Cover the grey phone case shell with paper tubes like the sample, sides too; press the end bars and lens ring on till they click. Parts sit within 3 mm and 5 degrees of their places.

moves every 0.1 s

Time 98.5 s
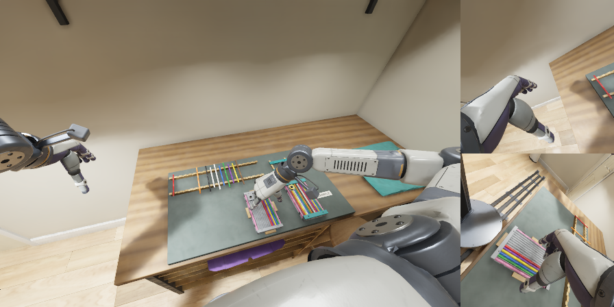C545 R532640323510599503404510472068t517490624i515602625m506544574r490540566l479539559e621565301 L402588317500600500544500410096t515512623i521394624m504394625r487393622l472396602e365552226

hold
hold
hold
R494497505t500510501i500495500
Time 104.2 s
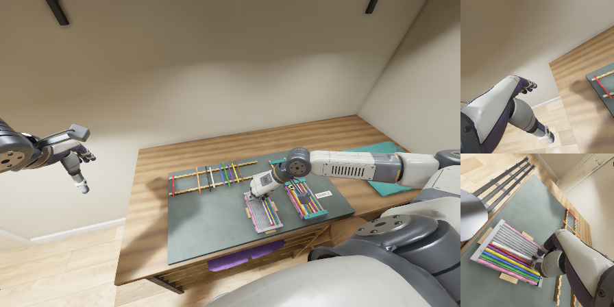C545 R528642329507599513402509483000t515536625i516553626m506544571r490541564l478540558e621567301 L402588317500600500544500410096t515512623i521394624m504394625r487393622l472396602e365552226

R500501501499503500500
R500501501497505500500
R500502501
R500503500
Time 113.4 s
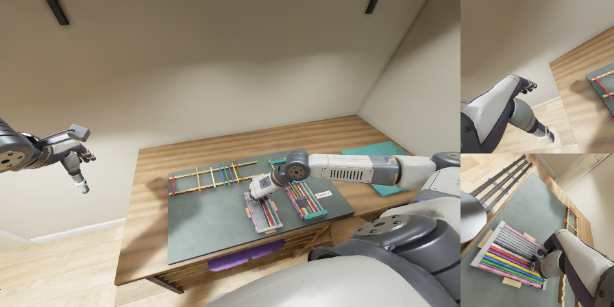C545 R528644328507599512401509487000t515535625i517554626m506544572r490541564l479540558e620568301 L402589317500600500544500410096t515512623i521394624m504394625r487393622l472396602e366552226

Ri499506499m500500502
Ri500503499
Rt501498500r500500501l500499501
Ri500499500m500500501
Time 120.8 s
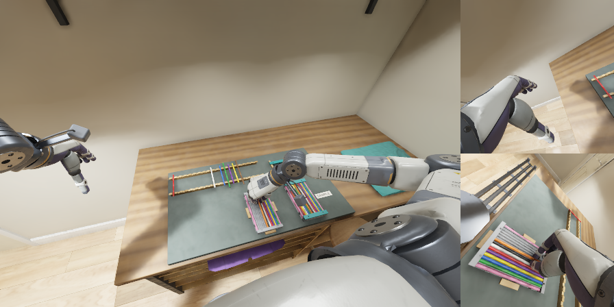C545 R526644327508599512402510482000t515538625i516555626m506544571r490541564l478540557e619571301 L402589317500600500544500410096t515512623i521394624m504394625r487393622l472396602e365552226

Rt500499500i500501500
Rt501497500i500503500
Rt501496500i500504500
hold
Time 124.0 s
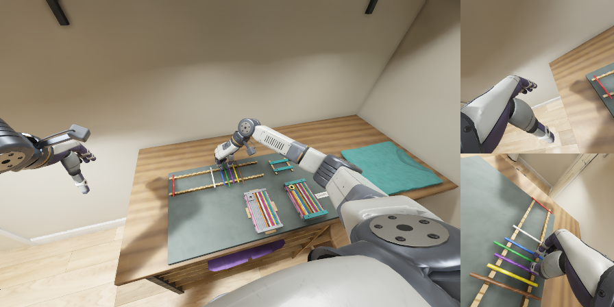C545 R493644368500600500402500480002t515534625i516559626m507544574r490541566l479539560e577596324 L402589317500600500544500410096t515512623i521394624m504394625r487393622l472396602e366552226

R500510500
R500507500e501499501
R500504500t500500499e501498501
R500502500
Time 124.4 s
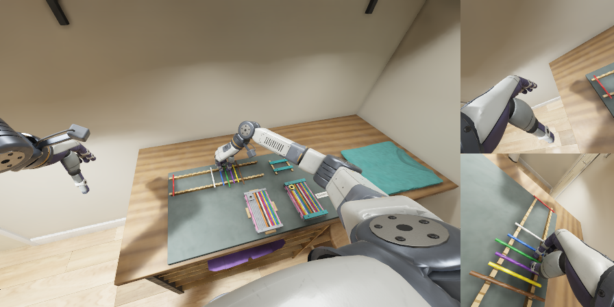C545 R492646368500600500402500480000t515536624i516558626m507544574r490541566l479539560e577596324 L402589317500600500544500410096t515512623i521394624m504394625r487393622l472396602e365552226

hold
hold
Rt499503501i500494500
Rt500503501
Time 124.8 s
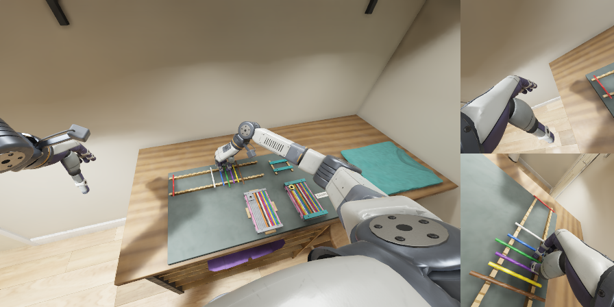C545 R492646368500600500402500480000t515536624i516557626m507544574r490541566l479539560e577596323 L402589317500600500544500410096t515512623i521394624m504394625r487393622l472396602e365552226

Ri501493499
hold
Rt501503499i501495499m500500499r500500499l500500499
Rt500503499m500500498
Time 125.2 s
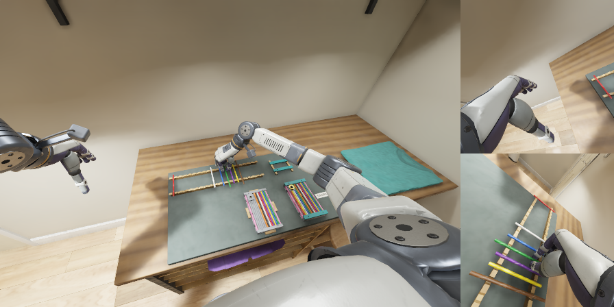C545 R492646368500600500402500480000t515536625i517553626m507544574r490541565l479539559e577596323 L402589317500600500544500410096t515512623i521394624m504394625r487393622l472396602e365552226

Rr500500498l500501498
Ri500497499m500500498
hold
hold
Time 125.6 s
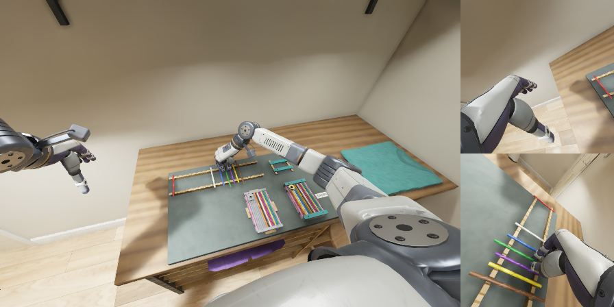C545 R492646368500600500402500480000t515535625i517552626m507544572r491541564l479540558e577596323 L402589317500600500544500410096t515512623i521394624m504394625r487393622l472396602e365552226

hold
R501491499
R504482496501500499500
R514479482502500499500
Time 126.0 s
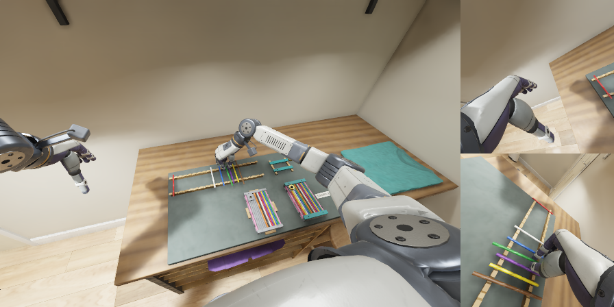C545 R494642367500600501402501480000t515535625i517551626m507544571r491541564l479540558e579595324 L402589317500600500544500410096t515512623i521394624m504394625r487393622l472396602e366552226

R525484466503501498500
R532491456504501498500
R534497454504501498500
R534500454504501498500
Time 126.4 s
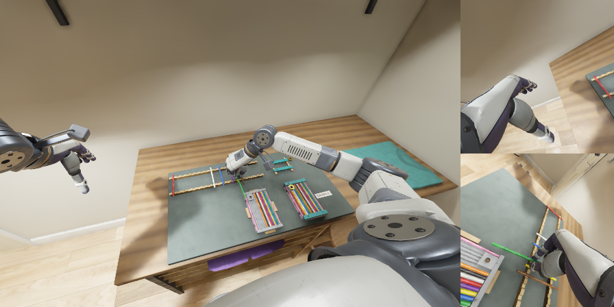C545 R505638352503600506402504481000t514535625i517551626m507544571r491541564l479540558e597590316 L402589317500600500544500410096t515512623i521394624m504394625r487393622l472396602e365552227

R534501454504501497500
R533501455504501497500
R531503458504501498500
R522507469502501499500
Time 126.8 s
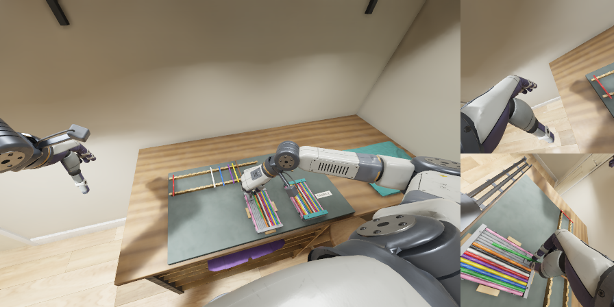C545 R520639333506599513402509484000t514535625i517551626m507544571r491541564l479540558e616576304 L402589317500600500544500410096t515512623i521394624m504394625r487393622l472396602e365552226

R513511482
R505509493
hold
R500500500
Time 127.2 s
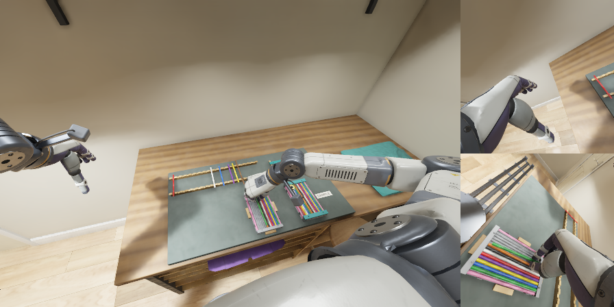C545 R524642328507599513402509484000t514535625i517551626m507544571r491541564l479540558e619573302 L402589317500600500544500410096t515512623i521394624m504394625r487393622l472396602e366552226

hold
hold
R501500500500503500500
R501501500499505500500
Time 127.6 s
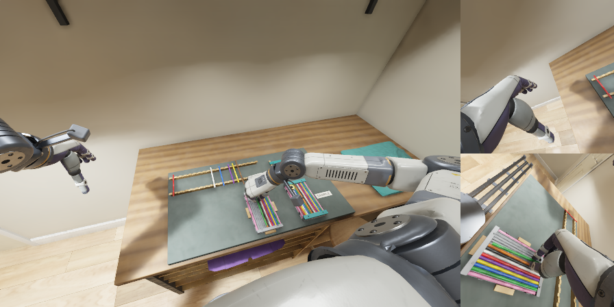C545 R524642328507599513401509487000t514535625i517551626m507544571r491541564l479540558e619572302 L402589317500600500544500410096t515512623i521394624m504394625r487393622l472396602e365552226

R501502500
R500503500
R500505499
R500506499
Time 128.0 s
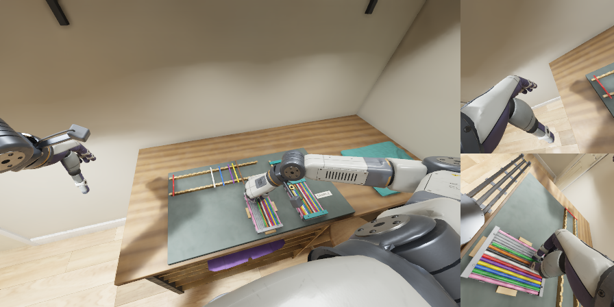C545 R524644328507599512401509488000t514535625i517551626m507544571r491541564l479540558e619573302 L402589317500600500544500410096t515512623i521394624m504394625r487393622l472396602e365552226

R501505498500501500500
R502502497t501504499i500499500
Rt501502500
Rt501499500i500501500
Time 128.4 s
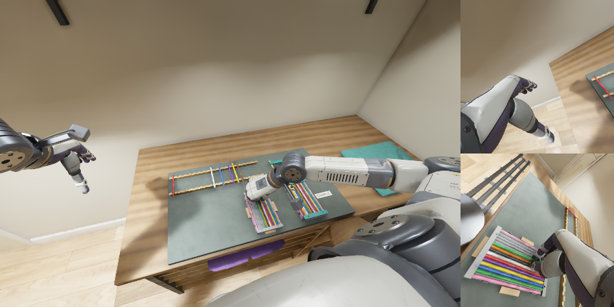C545 R524644327507599512401509489000t514535625i516553626m507544571r491541564l479540558e619572301 L402589317500600500544500410096t515512623i521394624m504394625r487393622l472396602e365552226

Rt501496500i500502500
Rt500494500i499504500
Rt501495500i499507500m500500501r500500501l500500501
Rt500497500i499505500m500500502r500500502
